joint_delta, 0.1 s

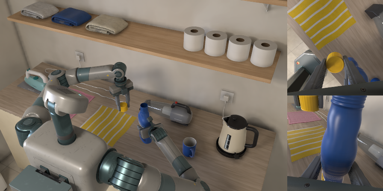R joints 36 32 -54 115 -144 48 15, 633 3 160, 55 66 -50, 77 -64 0, 59. L joints 84 30 -78 98 -94 99 127, 622 130 271, 0 0 -100, 87 -50 0, 48. Torso joints 857. Camera -456 -631 1402, 68 39 -63, 47 -88 -4

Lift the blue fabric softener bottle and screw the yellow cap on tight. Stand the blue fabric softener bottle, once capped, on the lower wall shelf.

R520470495471499507498490 L576493488482567523582490
